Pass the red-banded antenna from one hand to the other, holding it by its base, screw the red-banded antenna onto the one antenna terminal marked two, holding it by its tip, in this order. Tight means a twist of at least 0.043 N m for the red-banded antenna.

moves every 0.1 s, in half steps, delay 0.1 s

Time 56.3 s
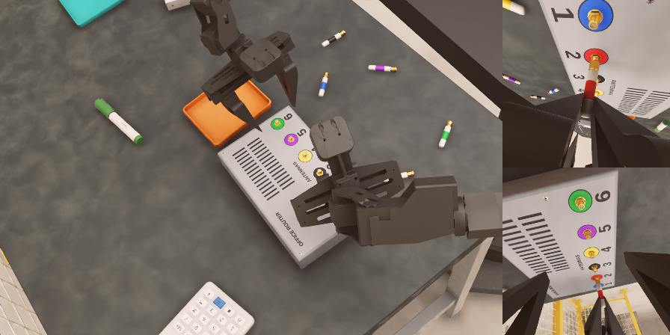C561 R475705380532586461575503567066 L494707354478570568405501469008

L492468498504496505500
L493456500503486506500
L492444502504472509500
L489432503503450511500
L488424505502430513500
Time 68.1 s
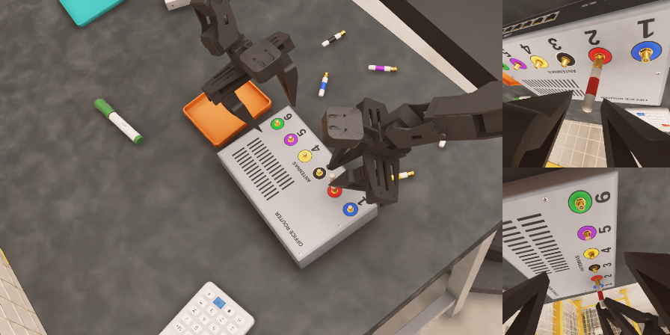C561 R475705380532586461575503567066 L493707352432573493515505401026

L493486492487402502500
L497480494492410502500
L500476496495426501500
L502478497496450502500
hold
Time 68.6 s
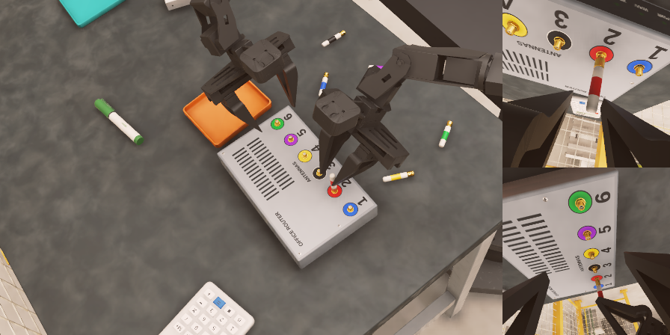C561 R475705380532586461575503567066 L493708351449572453566498425026

L498476499501488505500
hold
L495476501501498505475
L494468499501498505500
L493452496502500508500
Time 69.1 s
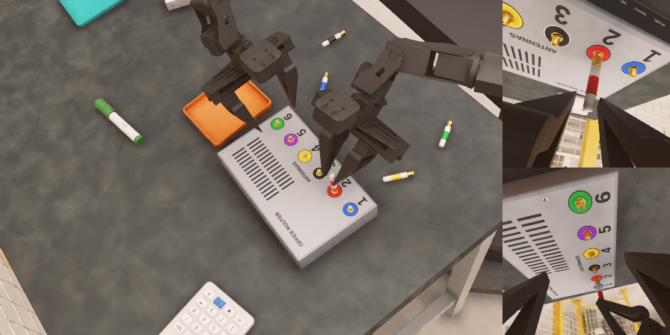C561 R475705380532586461575503566066 L493708350452572450570498429007

L490446497503508511500
L490446497501520510500
L490446497503536511500
L489448499503552511500
L491450500503570511500
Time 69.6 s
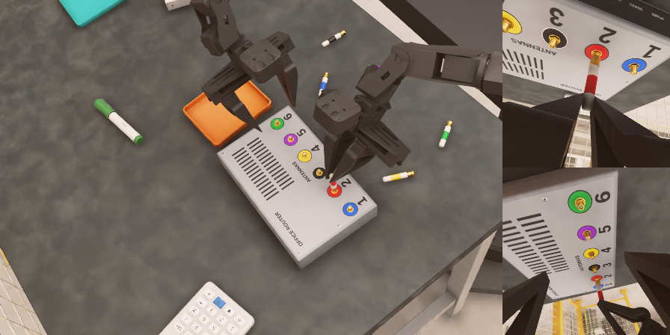C561 R475705380532586461575503566066 L493708350444572459558498418007

L490450501505584512500
L491452504506592510500
L493452505506594510500
L493456505506588510500
L493468505507580508500
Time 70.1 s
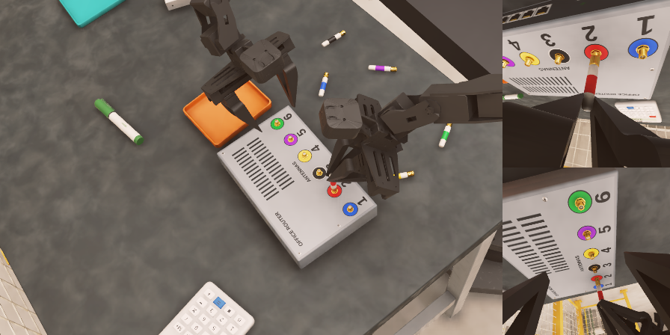C561 R475705380532586461575503566066 L492707352431573500497497400007

L493478505509574505500
L493480505511578504500
L493478505511584504500
L494476503514590503500
L496476502512592502500
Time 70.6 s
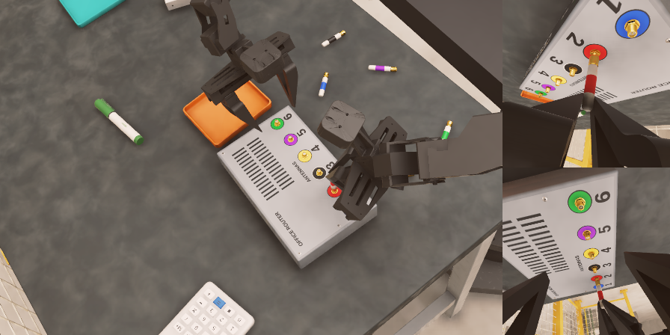C561 R475705380532586461575503567066 L492707353444572541439498421007

L497476501510586503500
L498478499507576504500
L498478496504560505500
L498480496501546505500
L497480494501528505500
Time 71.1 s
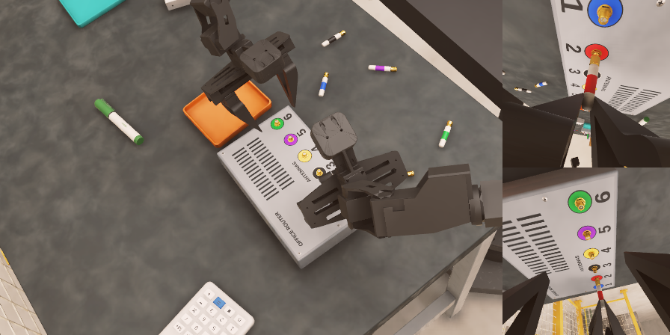C561 R475705380532586461575503566066 L493706354472570566408500461007

hold
hold
L495468501501500505500
hold
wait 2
L494474499501498505518
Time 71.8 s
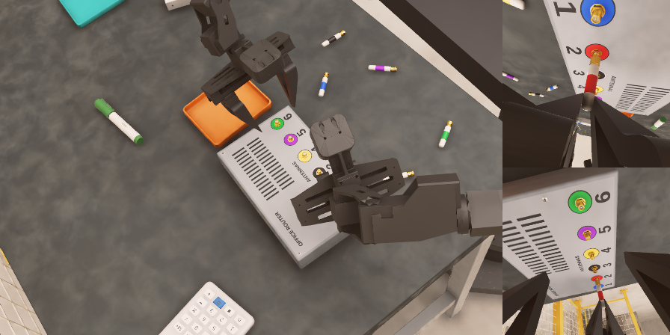C561 R475705380532586461575503566066 L493706354476570567406500467008

L491476495502494504500
L490464497501482505500
L491450500503464506500
L488436500501438510500
L488426505502414513500
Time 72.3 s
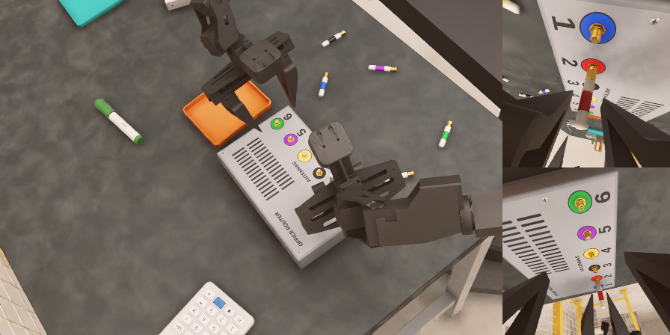C561 R475705380532586461575503566066 L493708353467571563413503451026

L490438506500400512500
L495454504500398509500
L496460500498402508500
L493464496495412509500
L490468494492422509500
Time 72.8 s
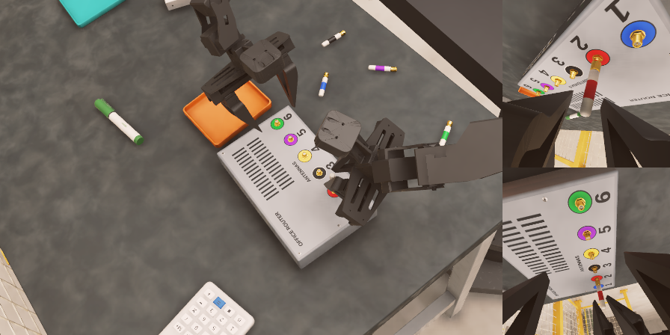C561 R475705380532586461575503566066 L493709353437573526468506405026

L490468494490428510500
L490464494488418509500
L489464491486406508500
L491470492485398505500
L494472494486398504500
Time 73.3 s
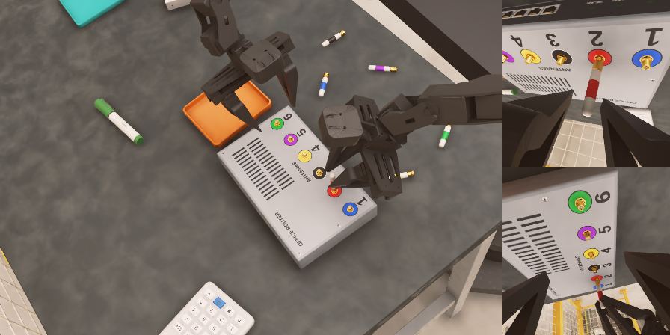C561 R475705380532586461575503566066 L492708351435573480532503405026

L499472495491414504500
L501476494495432504500
L501478494498458503500
hold
L498476499
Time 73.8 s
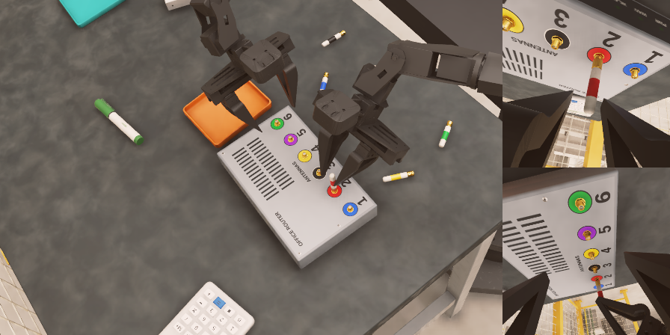C561 R475705380532586461575503566066 L493708350451572451569498428026

L496476502501496505500
hold
hold
L495462504503500506475
L495448504502502508500
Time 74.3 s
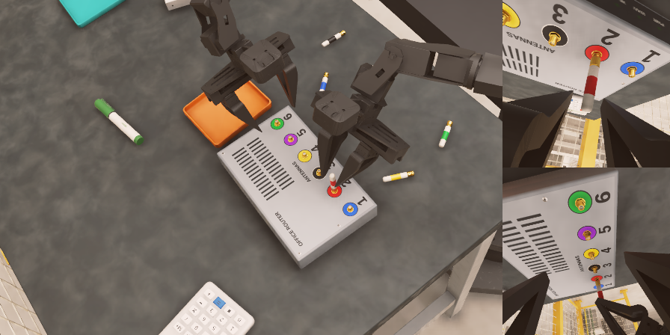C561 R475705380532586461575503566066 L493708350452572450571498429023

L495444501502510508500
L491444500501522510500
L491446500503542511500
L491446500503558511500
L492448502503576511500
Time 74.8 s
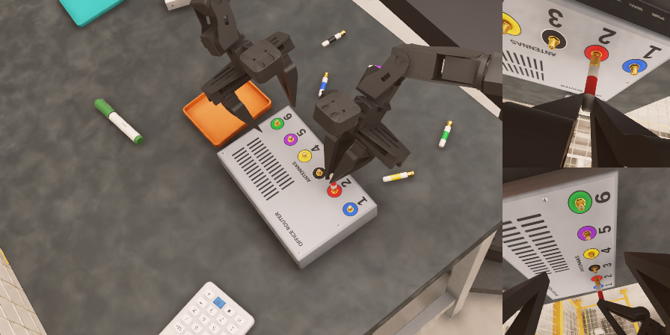C561 R475705380532586461575503566066 L493708350444572460556498417007

L491448504503588511500
L493450505506596510500
L494452506506596510500
L494458506506590510500
L493466505507582508500
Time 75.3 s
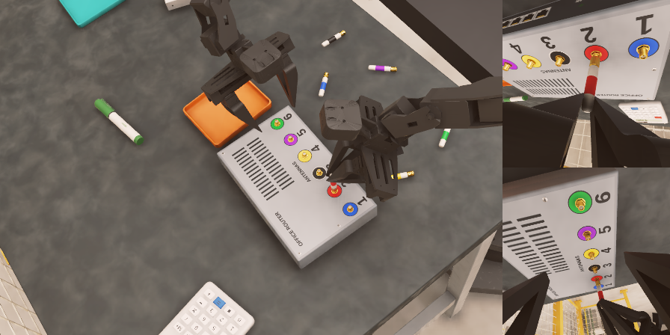C561 R475705380532586461575503566066 L492708352431573503492497400007

L493472505508576507500
L494474506511580504500
L495476504512584502500
L495476504512590502500
L496476502512590502500
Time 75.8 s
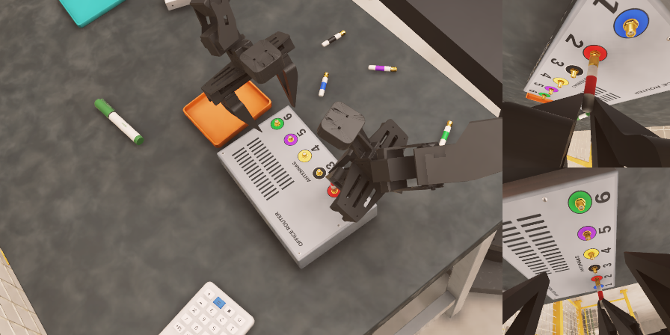C561 R475705380532586461575503566066 L493707354446572543436498424007

L497476501510584503500
L498476499507572504500
L498478496504556505500
L499480495501538505500
hold
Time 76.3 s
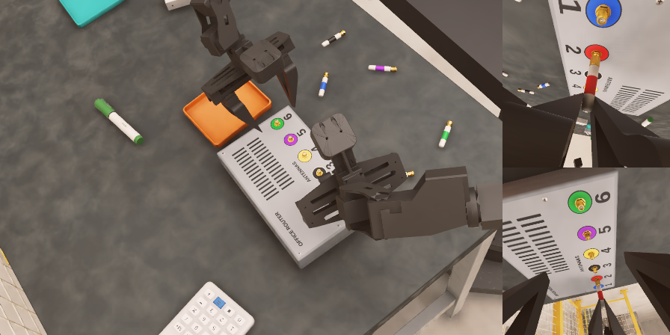C561 R475705380532586461575503566066 L493707354474570567407500463008

L495480493500508504500
hold
hold
hold
L495468501501500505500
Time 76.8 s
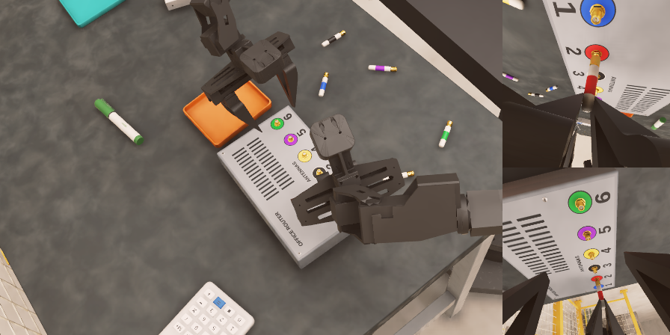C561 R475705380532586461575503566066 L493707354476570567406500467008

hold
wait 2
L495474497501498505518
L491476495502496504500
L490462497501484505500
L489448499503466506500
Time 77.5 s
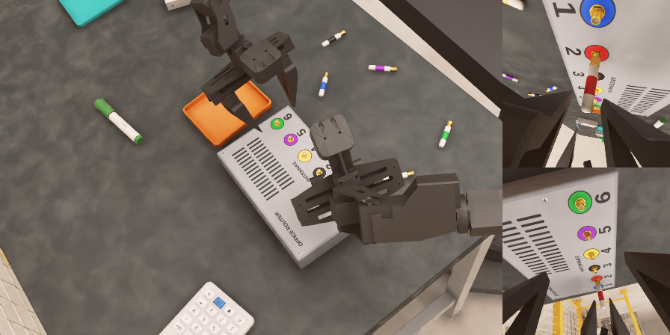C561 R475705380532586461575503566066 L493708354476570567406501465026

L488440500502438508500
L487428502502414513500
L491438504500400512500
L494452503500396509500
L496460500498400508500
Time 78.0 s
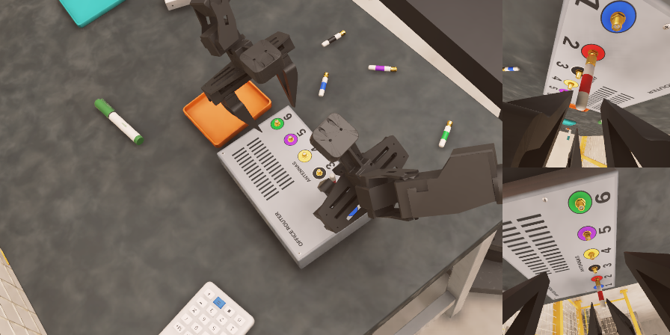C561 R475705380532586461575502566066 L492707353445572543441504419026

L492464498495412509500
L490468497492424509500
L490470494490428510500
L491466492488420509500
L492464491486408508500
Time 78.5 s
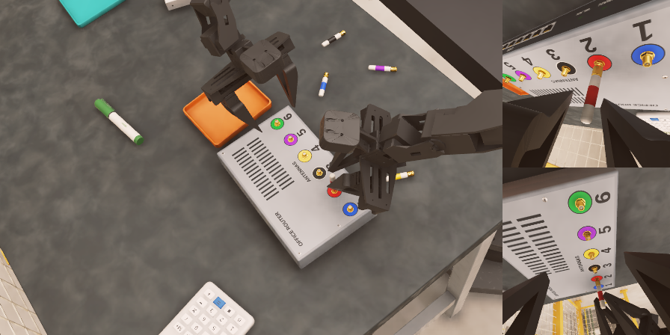C561 R475705380532586461575502566066 L493709352432573502503506400026

L492470493485402505500
L494472494486400504500
L499472495491412504500
L501476494494428503500
L501476494498454503500
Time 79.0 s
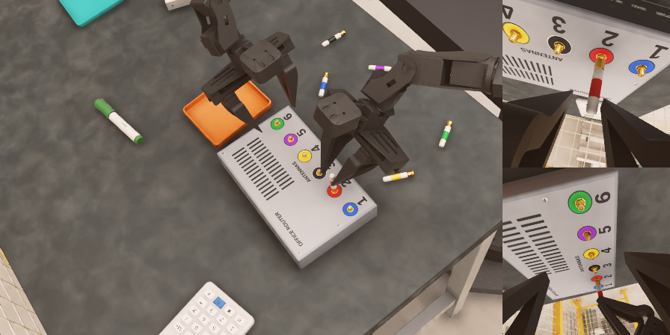C561 R475705380532586461575502566066 L492708351446572456562499422026

hold
L498476499
L495476501501496505500
L496478502
hold
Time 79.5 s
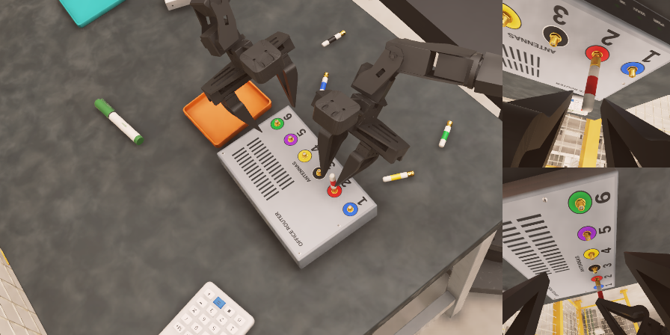C561 R475705380532586461575502566066 L493708350452572450570498429026

hold
L495462504503500506475
L494450503502502508500
L493446500502510508500
L491446500501524510500
L491448500501544510500
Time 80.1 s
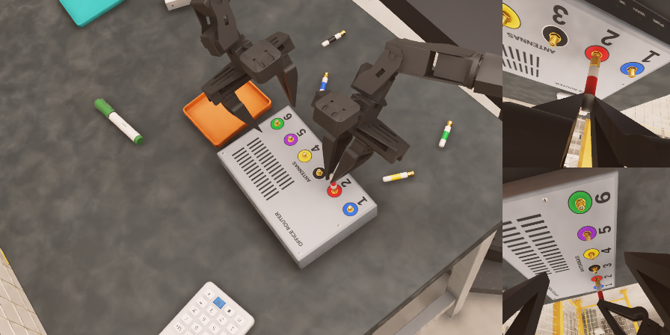C561 R475705380532586461575502566066 L493708350451572451569498428007

L491448500503560511500
L490450501503576511500
L492450502503588511500
L493452505504596509500
L493452505506596510500
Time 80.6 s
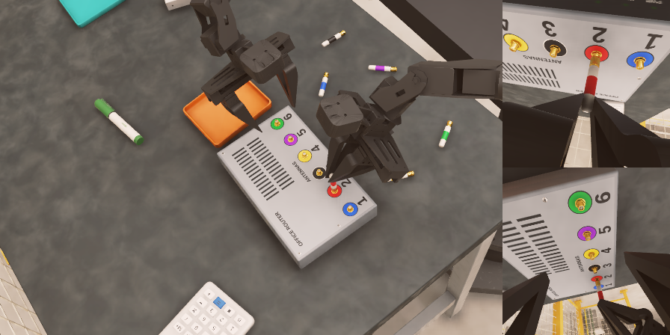C561 R475705380532586461575502566066 L493708351434572479528498404007

L493462505507590508500
L493474505507580508500
L493480505508578507500
L495478504510580506500
L495478504512584502500
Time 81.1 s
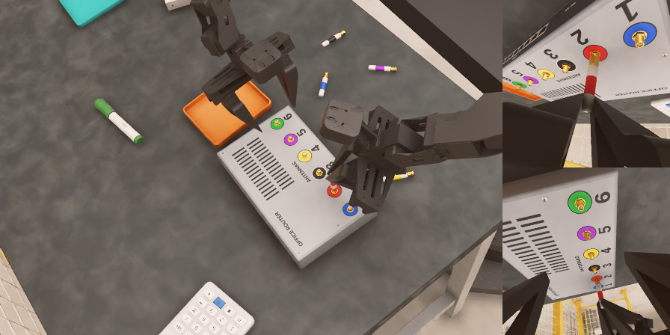C561 R475705380532586461575502566066 L492708353435572523463496407007

L495476504512590502500
L496476502511590501500
L497476501510584503500
L497478498507572504500
L498480496504554505500
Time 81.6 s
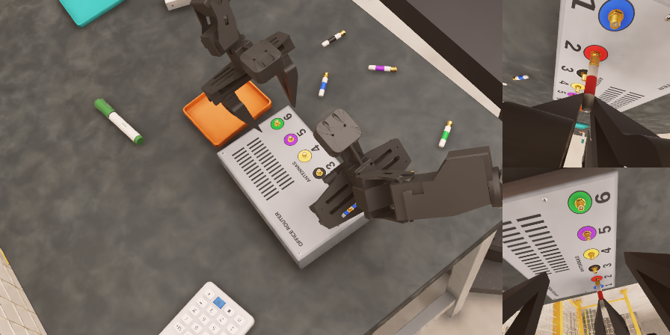C561 R475705380532586461575502566066 L493707354462570560415500447008

L497480494501538505500
hold
L495482493500510504500
hold
hold
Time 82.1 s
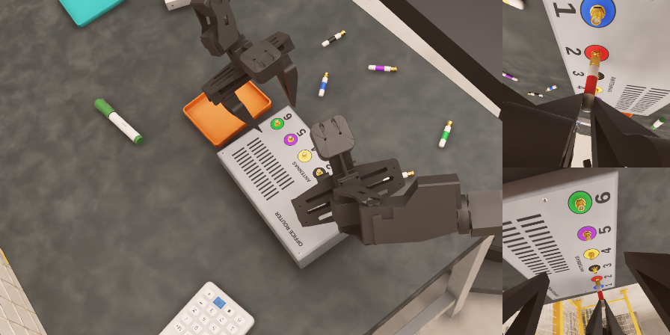C561 R475705380532586461575502566066 L493707354476570568406500467008

L495468501501498505500
hold
hold
hold
L494474499501498505518
L493476496500496504500
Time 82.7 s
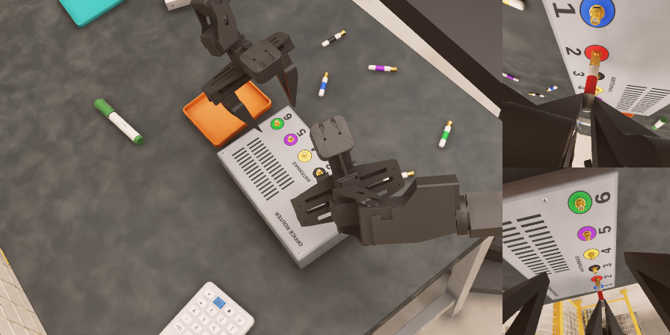C561 R475705380532586461575502566066 L493707354477570568406500467022

L492462498501484505500
L491448500502466508500
L488434500501438510500
L488426505500416512500
L490438506501402510500
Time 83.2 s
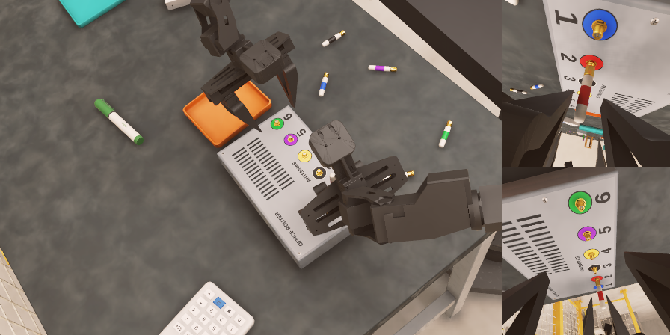C561 R475705380532586461575502566066 L492707353460571558419502441026

L495452504500398509500
L496460500498400508500
L493462496495410509500
L489468496492422509500
L489468496490428510500
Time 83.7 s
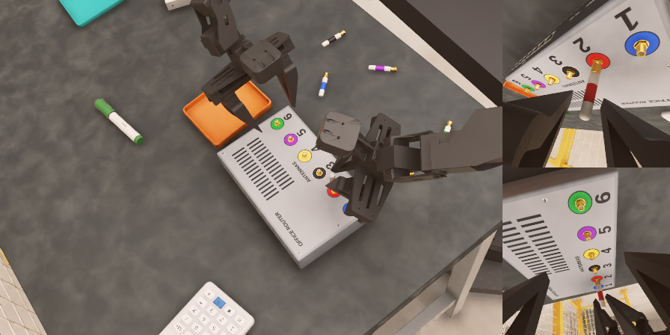C561 R475705380532586461575502566066 L493710353435574519479506402026

L488464493488420509500
L489464491486408508500
L491472492485400505500
L495472493486398504500
L499472495491412504500
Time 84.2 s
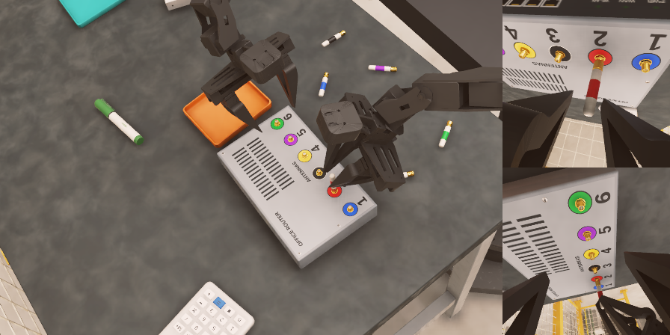C561 R475705380532586461575502566066 L492708351438573471543501410026

L501476494494430503500
L500478496498454503500
L500478496
hold
hold
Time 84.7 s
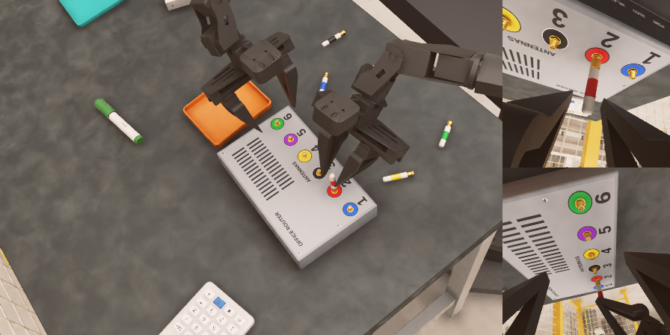C561 R475705380532586461575502566066 L493708350452572451570498428026

L495460501502498508475
L493446500501502510500
L491444500501510510500
L490444497501524510500
L490446497503542511500
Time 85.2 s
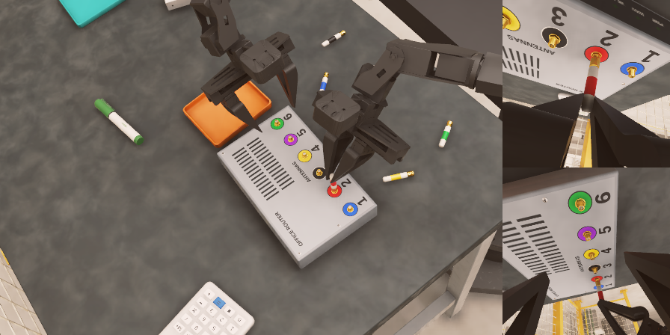C561 R475705380532586461575502566066 L493708350450572452567498426007

L491448500503560511500
L491448500503578511500
L490450501503590511500
L491450504503594511500
L493452505506592510500
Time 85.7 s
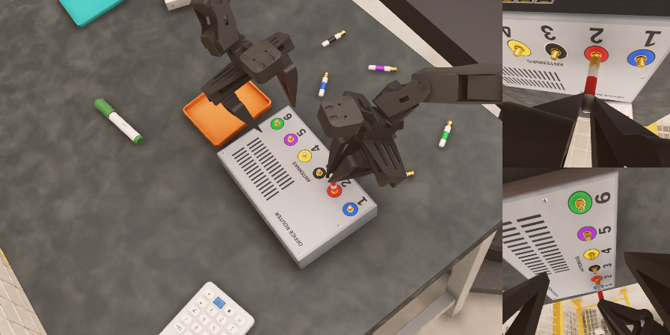C561 R475705380532586461575502566066 L493708351433572485519498402007

L493460505507586508500
L493472505508578507500
L493478505509574505500
L494478503510578506500
L495476504511584504500
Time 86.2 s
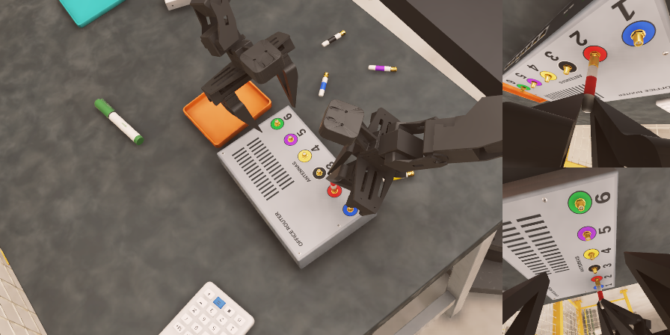C561 R475705380532586461575502566066 L493708353436572526458496409007

L495476504512590502500
L496476502512590502500
L497476501510584503500
L498476499507572504500
L498478496504556505500
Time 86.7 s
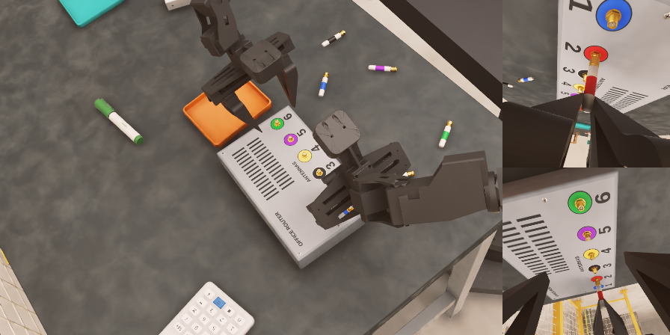C561 R475705380532586461575502566066 L493707354465570562413500450008

L497480494501540505500
L497480494
L495480493500510504500
hold
hold
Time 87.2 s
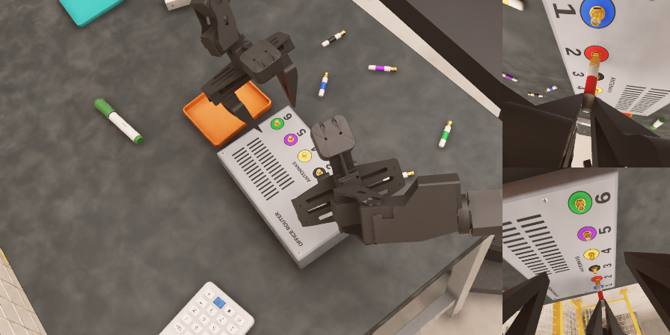C561 R475705380532586461575502566066 L493707354476570567406500467008

hold
L495468501501500505500
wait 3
L495474497501498505518
L491476495502496504500
L490464497503482506500
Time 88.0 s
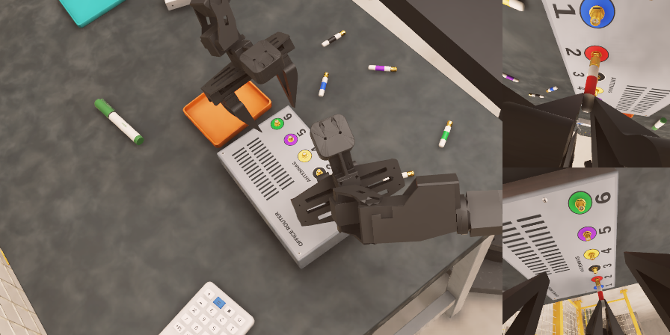C561 R475705380532586461575502566066 L494707354477570567406500467024

L489448499503464506500
L488440500502436508500
L486426504502414513500
L490438506500402512500
L495454504500398509500
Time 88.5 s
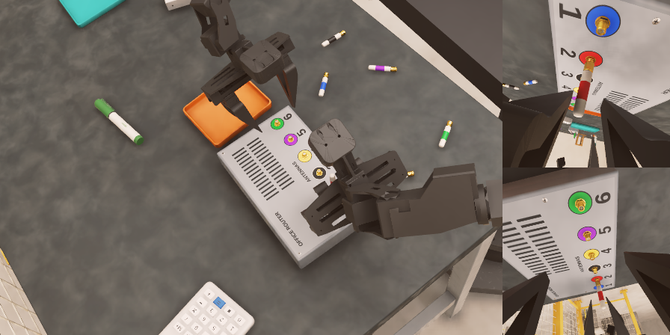C561 R475705380532586461575502566066 L492707353455571555424502435026

L496460500498402508500
L493464496495412509500
L491468495492422509500
L490470494490428510500
L489464491488420509500
